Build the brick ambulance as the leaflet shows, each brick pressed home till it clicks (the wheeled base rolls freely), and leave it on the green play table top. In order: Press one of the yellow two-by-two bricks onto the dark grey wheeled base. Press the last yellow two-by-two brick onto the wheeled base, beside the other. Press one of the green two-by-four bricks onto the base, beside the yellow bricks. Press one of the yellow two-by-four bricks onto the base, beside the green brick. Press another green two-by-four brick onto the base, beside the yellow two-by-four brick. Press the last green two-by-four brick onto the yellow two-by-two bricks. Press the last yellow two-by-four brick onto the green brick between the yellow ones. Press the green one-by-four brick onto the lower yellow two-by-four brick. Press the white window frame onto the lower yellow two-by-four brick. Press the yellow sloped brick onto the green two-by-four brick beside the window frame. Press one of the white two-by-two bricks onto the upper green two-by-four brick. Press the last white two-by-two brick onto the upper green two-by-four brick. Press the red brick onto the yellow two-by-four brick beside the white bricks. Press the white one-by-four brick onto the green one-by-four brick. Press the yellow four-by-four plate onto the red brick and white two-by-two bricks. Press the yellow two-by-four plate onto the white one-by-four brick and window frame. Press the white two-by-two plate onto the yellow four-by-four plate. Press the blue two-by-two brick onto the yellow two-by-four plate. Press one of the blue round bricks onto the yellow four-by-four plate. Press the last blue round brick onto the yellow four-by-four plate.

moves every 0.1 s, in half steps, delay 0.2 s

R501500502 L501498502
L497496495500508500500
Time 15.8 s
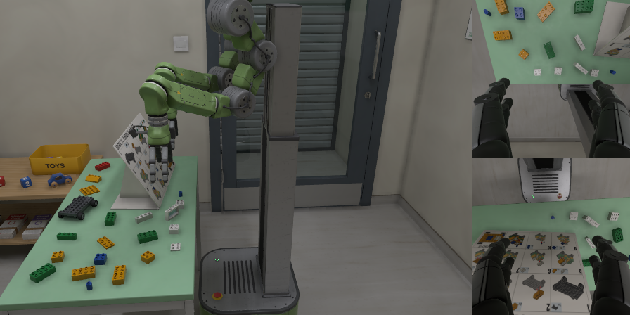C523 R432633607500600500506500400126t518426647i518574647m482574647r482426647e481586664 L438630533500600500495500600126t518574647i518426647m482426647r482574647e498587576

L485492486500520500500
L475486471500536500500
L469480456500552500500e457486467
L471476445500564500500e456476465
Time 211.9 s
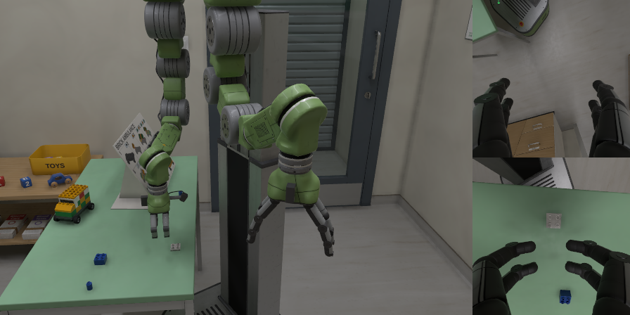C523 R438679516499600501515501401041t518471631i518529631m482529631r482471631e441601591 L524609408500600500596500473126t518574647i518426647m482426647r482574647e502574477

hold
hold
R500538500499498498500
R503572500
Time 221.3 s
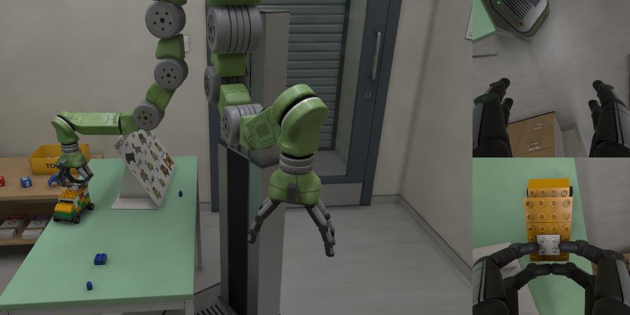C523 R345671580501600497402502517025t518476629i518518629m482506627r482493627e420599579 L524609408500600500596500473126t518574647i518426647m482426647r482574647e502574476

hold
hold
hold
R503510500502500499500t500505499i500493498m500498499r500502499
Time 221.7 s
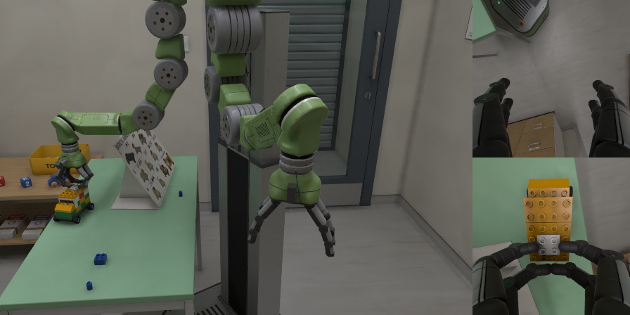C523 R345671580502600497402502517025t518476630i518518629m482506627r482493627e420599579 L524609408500600500596500473126t518574647i518426647m482426647r482574647e502574476

R503502500501500502500t500501500i500499500m500499500r500501500
R500502500t500499500i500501500m500501500r500499500
Rt500498500m500502500r500498500
R501500502t500497500i500503500m500503500r500497500
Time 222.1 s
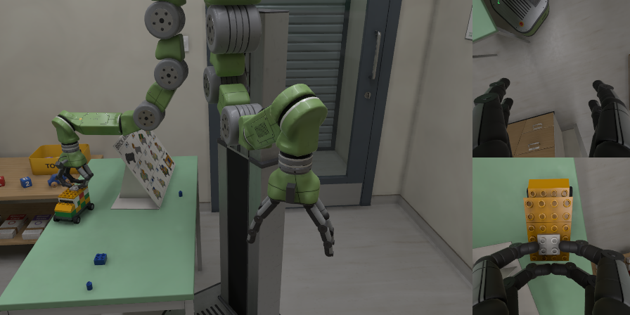C523 R345671580501600497402501517026t518476630i518518629m482506627r482493627e421599579 L524609408500600500596500473126t518574647i518426647m482426647r482574647e502574476

Rt500496500i500504500m500503500r500497500
R501498502t500492501i500510501m500513502r500487502
R501496502t500492502i500509501m500517502r500485502
R501486502t500494503m500515503r500486503
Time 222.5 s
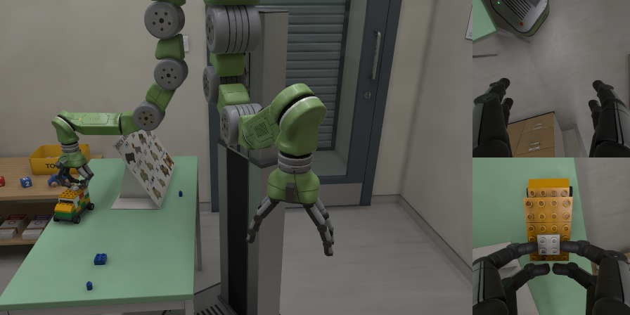C523 R345671580501600498402501517032t518473629i518521629m482509627r482490627e421599579 L524609408500600500596500473126t518574647i518426647m482426647r482574647e502574476

R501476502t500499502i500503501
R501464502t501504500i500500501m500504501
R501458502t501506499i500498501
R500470500t500506498i500498500r500499500
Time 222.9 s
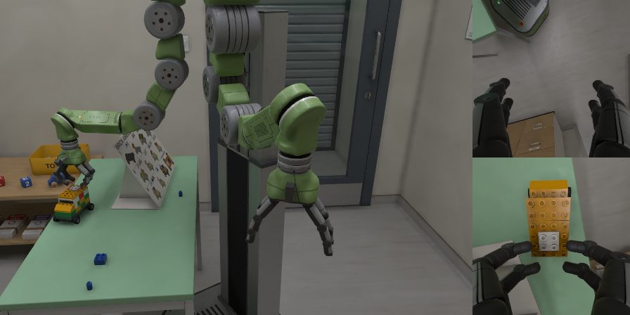C523 R345668580501600498402501517046t518466632i518529630m482525630r482475630e421599579 L524609408500600500596500473126t518574647i518426647m482426647r482574647e502574476

Rt500503499i500499500
hold
hold
Rt500499502i500502502m500502502r500498502
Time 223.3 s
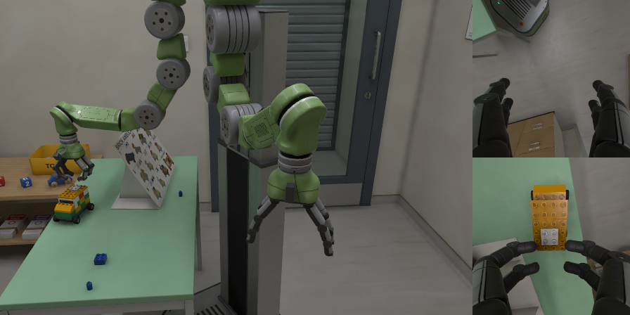C523 R345663580501600498402501517038t518473630i518527631m482526630r482474630e422598579 L524609408500600500596500473126t518574647i518426647m482426647r482574647e502574476

Rt500490509i500512510m500512510r500488510
Rt500474516i500529516m500529516r500471516
Rt500464514i500535514m500536514r500464514
Rt500469507i500530507m500530507r500470507
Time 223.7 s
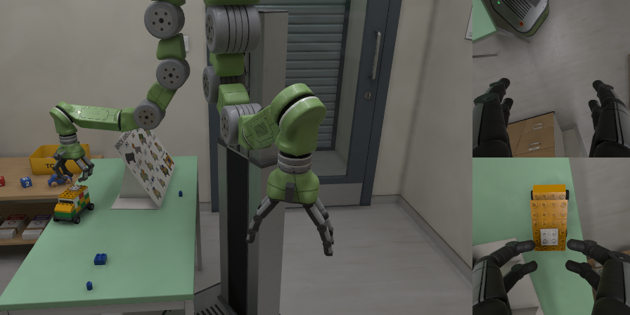C523 R345663580501600498402501517052t519466637i518534637m482534637r482466637e422598579 L524609408500600500596500473126t518574647i518426647m482426647r482574647e502574476

Rt500480500i500520500m500521500r500479500
Rt500489499r500490499
Rm500505499
hold
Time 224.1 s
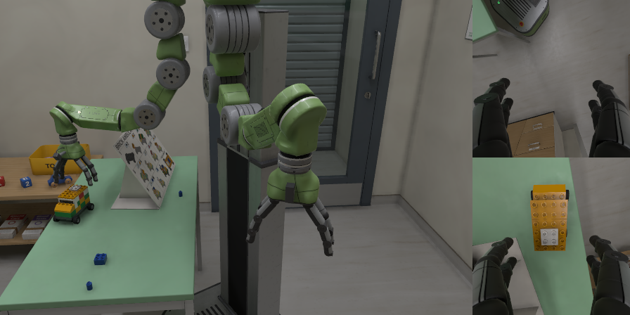C523 R345663580501600498402501517125t519430647i518571647m482571647r482429647e422598579 L524609408500600500596500473126t518574647i518426647m482426647r482574647e502574476

hold
R506498491500494500500t500507500i500494500m500493500r500506500
R510494480500486500500t500512500i500488500m500488500r500512500
R517492466500476500500t500511500i500488500m500488500r500512500
R522492452500470500500t500509500i500489500m500488500r500511500
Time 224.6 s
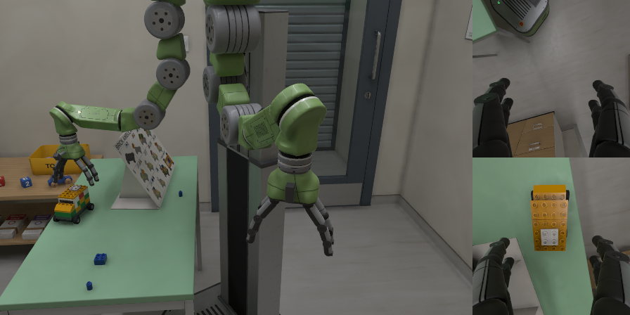C523 R345663579501600498401501516126t519427647i518572647m482572647r482428647e422598579 L524609408500600500596500473126t518574647i518426647m482426647r482574647e502574476

R528496439500462500500t500506500i500489500m500488500r500511500
R532498431498458501500t500505500i500488500m500488500r500511500
R535500428498456501500t500505500i500489500m500488500r500511500
R533502430500456500500t500507500i500488500m500488500r500511500
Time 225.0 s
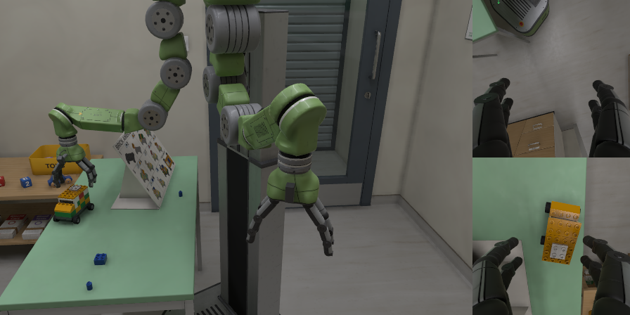C523 R350661570501600499400501495099t519441647i518557647m482556647r482443647e426598577 L524609408500600500596500473126t518574647i518426647m482426647r482574647e502574476

R533506430500454500500t500508499i500488500m500488500r500511500
R533508430499454498500t500509499i500488500m500488500r500512500
R535510428497456500500t500509500i500490500m500495500r500512500
R533510430498456501500t500509500i500495500m500495500r500505500
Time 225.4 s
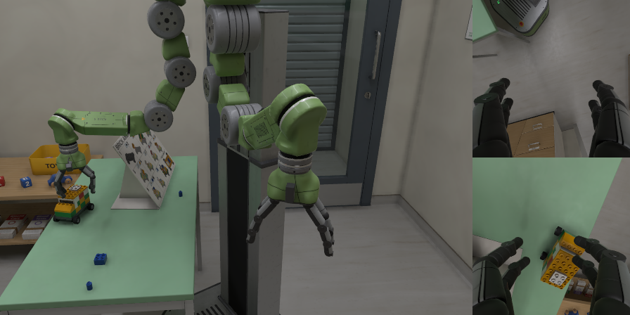C523 R356662554501600500407501463077t519449647i518542647m482542647r482456647e430599575 L524609408500600500596500473126t518574647i518426647m482426647r482574647e502574476

R535512431498456501500t500509500i500496500m500496500r500505500
R536514433497456500500t500507500i500499500m500499500r500501500
R536516433497456500500t500503500i500492499m500493499r500509499
R537516432500454500500t500502500i500499500m500498500r500501500
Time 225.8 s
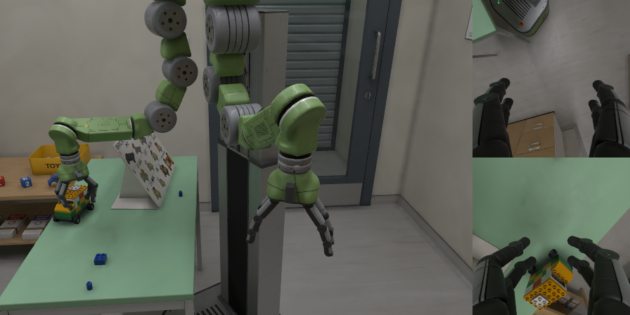C523 R363664539501600500424501435057t519460647i518534647m482534647r482466647e432599574 L524609408500600500596500473126t518574647i518426647m482426647r482574647e502574476

R537516432498454501500i500499500r500501500
R538516433497456500500t500507499i500494499m500493499r500506499
R541520437497456500500t500502500i500502500m500501500r500498500
R539520438498456501500t500502500
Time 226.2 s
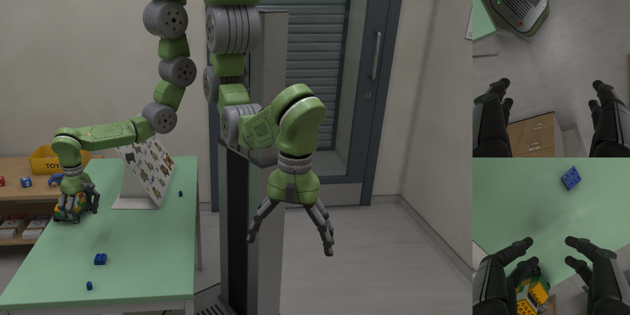C523 R371668524501600501450501413050t519464647i518530647m482531646r482470647e431599571 L524609408500600500596500473126t518574647i518426647m482426647r482574647e502574476

R540524439498456501500
R537524442497458500500i500502500r500498500
R533524450497462500500
R528522460497468500500
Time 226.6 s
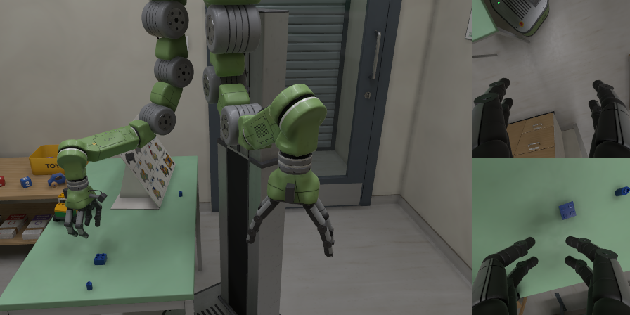C523 R379673510500600501480501402048t519468646i518531647m482531646r482469647e430599567 L524609408500600500596500473126t518574647i518426647m482426647r482574647e502574476

R521518471498476501500
R516512481497484500500
R507504490497492500500
hold
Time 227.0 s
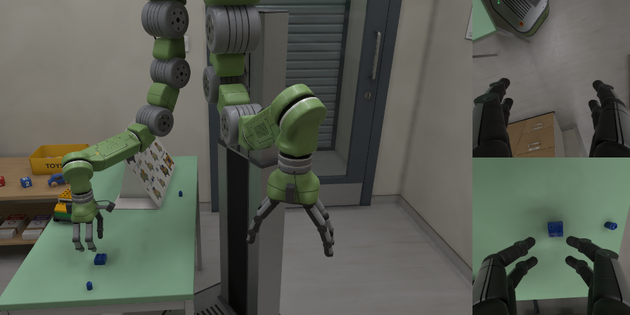C523 R385678501500600500504500400048t519468646i518532646m482532646r482468647e429599562 L524609408500600500596500473126t518574647i518426647m482426647r482574647e502574476

R500500503500500500500
hold
R501504502
R501524502
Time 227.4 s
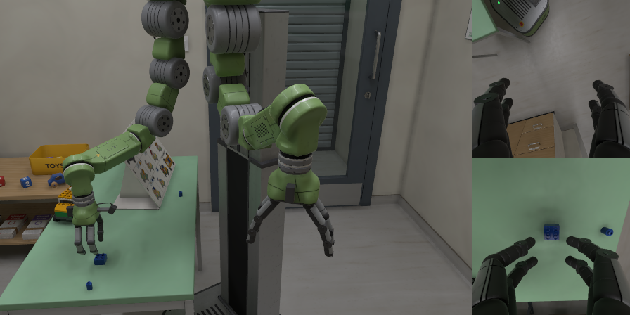C523 R386679499500600500507500400048t519468646i518532646m482532646r482468647e429599561 L524609408500600500596500473126t518574647i518426647m482426647r482574647e502574477

R503546500500502500500t500502500i500497500m500497500r500503500
R503550500t500508500i500492500m500492500r500508500
R500540500t500512500i500488500m500488500r500512500
R500526503t500512500i500488500m500488500r500512500
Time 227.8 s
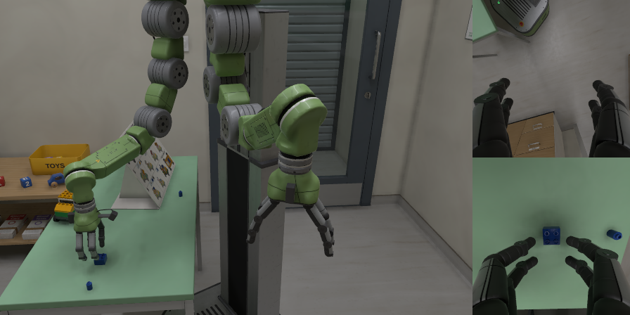C523 R386685499500600500507500400046t519469646i518531646m482531646r482469647e428599560 L524609408500600500596500473126t518574647i518426647m482426647r482574647e502574476

R501514504t500506500i500495500m500495500r500505500
Rt500502499i500494498m500496498r500504498
R500504503t500505497i500489496m500493497r500507497
Rt500508497i500486495m500490496r500510496
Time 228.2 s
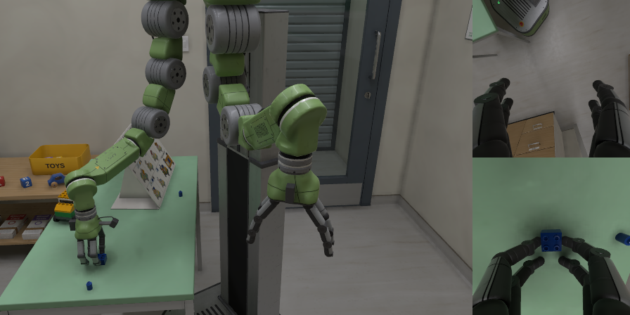C523 R386690499500600500506500400028t519479647i518523647m482519646r482480647e427599558 L524609408500600500596500473126t518574647i518426647m482426647r482574647e502574477

Ri500488496
R501502504t500510497i500487496m500494498r500506498
hold
Rm500499500
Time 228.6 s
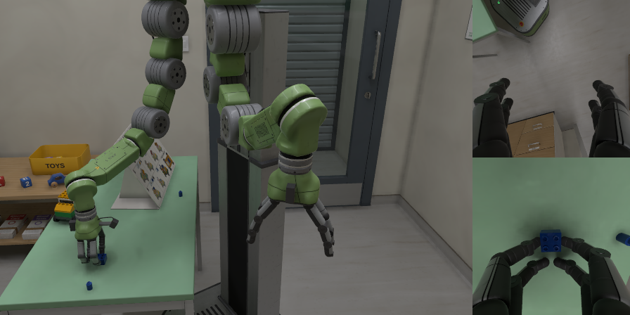C523 R386690499500600500506500400026t519479646i518521646m482510643r482490643e427599558 L524609408500600500596500473126t518574647i518426647m482426647r482574647e502574476

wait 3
R501498502
R502492503
R501476504500496500500
R496458508498492501500
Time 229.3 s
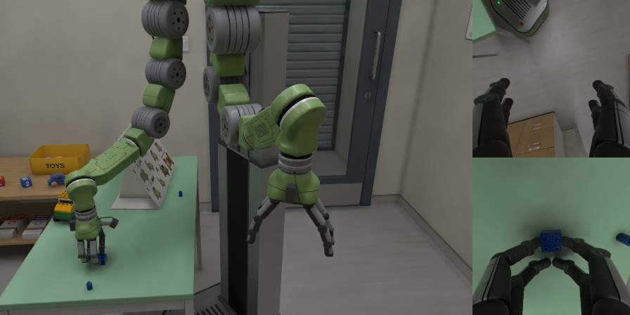C523 R386690499500600500506500400026t519479646i518521646m482509642r482492642e427599558 L524609408500600500596500473126t518574647i518426647m482426647r482574647e502574476

R480444524498478501500
R466438546500464500500
R452438566502454499500
R441444579502448499500
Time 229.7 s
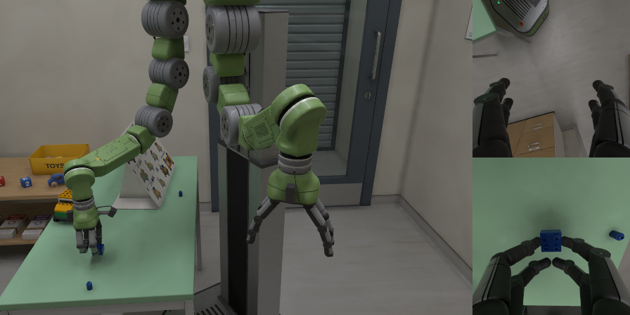C523 R384681502500600499518499402026t519479646i518521646m482509642r482492642e429600562 L524609408500600500596500473126t518574647i518426647m482426647r482574647e502574477

R437452587500446500500
R435456591501444502500
R437462594503444500500
R435466595503446500500
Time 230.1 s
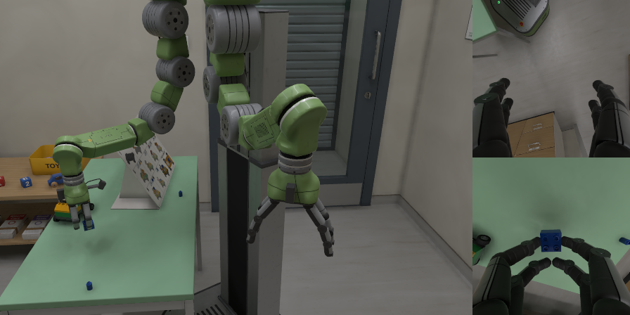C523 R372670518500600499552499415026t519479646i518521646m482509642r482492642e430599568 L524609408500600500596500473126t518574647i518426647m482426647r482574647e502574476

R436474597503446500500
R432480598503446500500
R431486596503444500500
R430492594501446502500
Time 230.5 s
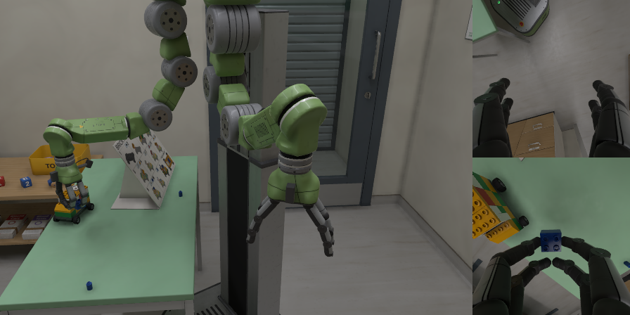C523 R358663538500600499581499441026t519479646i518521646m482509642r482492642e428597572 L524609408500600500596500473126t518574647i518426647m482426647r482574647e502574476

R435498585501452502500
R448506572501460502500
R470508544501476502500
R490510517
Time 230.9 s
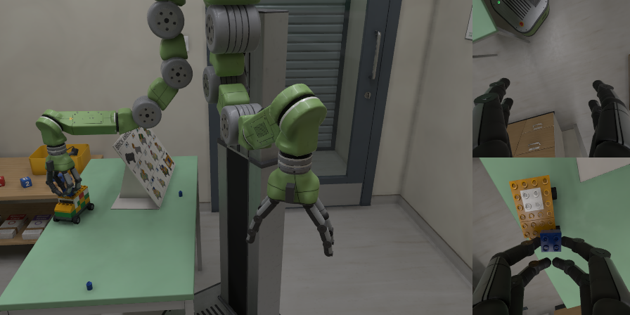C523 R345662556500600499597499474026t519479646i518521646m482509642r482492642e420595573 L524609408500600500596500473126t518574647i518426647m482426647r482574647e502574476

hold
Re496486498
R501498502
hold
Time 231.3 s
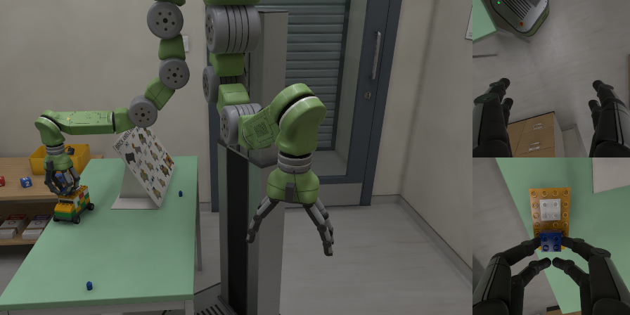C523 R342664559500600500598500481026t519479646i518521646m482509642r482492642e418594574 L524609408500600500596500473126t518574647i518426647m482426647r482574647e502574476

hold
R501504502502498499500t500512496i500482494m500496498r500504498
R503506500t500522491i500469486m500483491r500517491
R504506499t500531484i500457475m500472482r500527482
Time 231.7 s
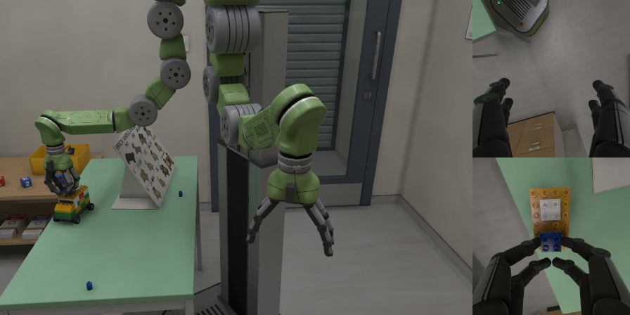C523 R342664559500600500598500481026t519479646i518521646m482509642r482492642e418594574 L524609408500600500596500473126t518574647i518426647m482426647r482574647e502574476

R502504499t500531484
R498502501t500532483i500456474m500473483r500526483
Rt500532484
R497502502
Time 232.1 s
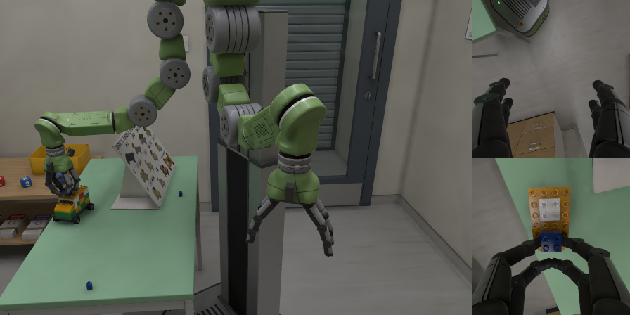C523 R342665559500600501598500482024t519480645i518521646m482505641r482495640e417594574 L524609408500600500596500473126t518574647i518426647m482426647r482574647e502574476

R495502503
hold
R501502502
R504510502
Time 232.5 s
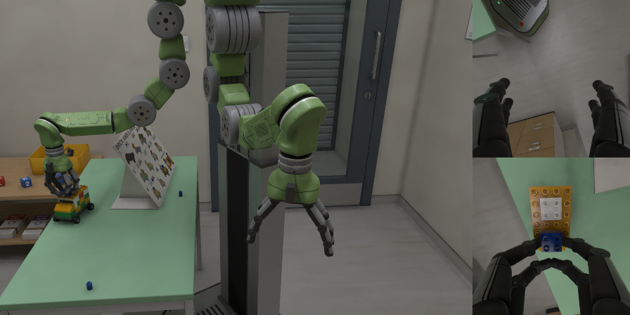C523 R342665559500600501598500482024t519481645i518521646m482505641r482495640e416594574 L524609408500600500596500473126t518574647i518426647m482426647r482574647e502574476

R505516504
R505520504499500498500
R505522504
R507520503
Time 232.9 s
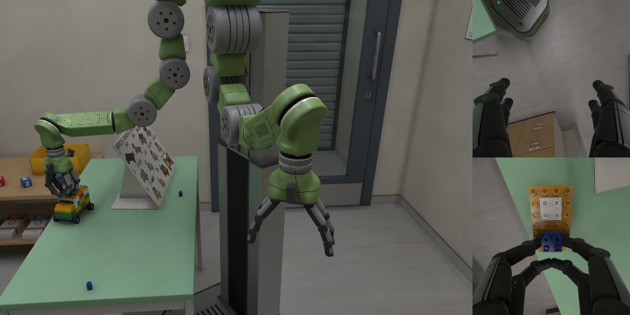C523 R342666559500600501598500482024t519481645i518521646m482505641r482495640e417594574 L524609408500600500596500473126t518574647i518426647m482426647r482574647e502574476

hold
hold
hold
R502510503499500498500t500517494i500475491m500486493r500514493
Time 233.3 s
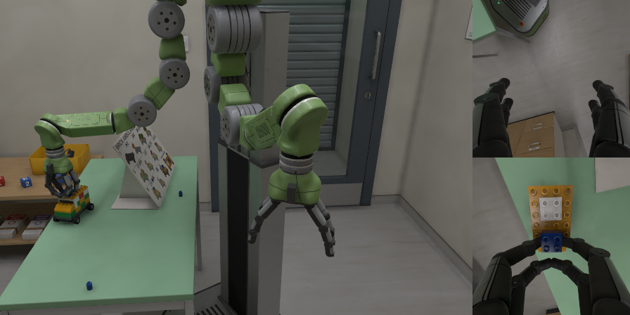C523 R342667559500600501598500482024t519481645i518521646m482505641r482495640e416594574 L524609408500600500596500473126t518574647i518426647m482426647r482574647e502574476

R501504502t500499500i500499500m500499500r500501500
R501502502500500500500i500501500m500501500r500499500
Rt500499500i500501500m500501500r500499500
Rt500498500i500501500m500501499r500499499
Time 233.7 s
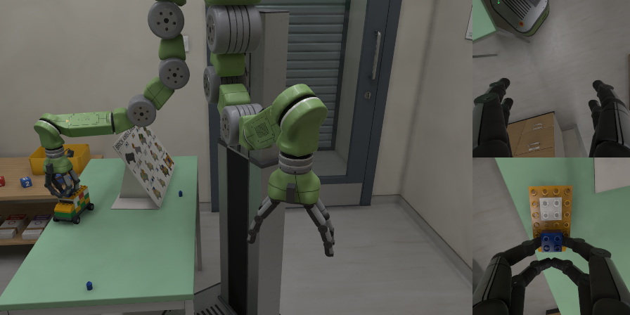C523 R342666559501600501598500482027t519479646i518523646m482506642r482494642e416594574 L524609408500600500596500473126t518574647i518426647m482426647r482574647e502574476

R502500503t500497500i500501500m500502500r500498500
Rt500491500i500507500m500514502r500486502
R501494502t500493501i500509501m500518504r500483504
R501480502500498500500t500496501m500517504r500484504
